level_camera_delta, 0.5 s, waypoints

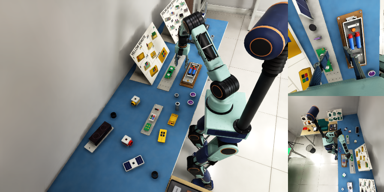R 195 1159 1249, 0 100 1, 91 0 -42, 60. Base. Camera 2036, -6 77 63, 100 8 0

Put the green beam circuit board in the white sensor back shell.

R416506488500499500500 B499500500
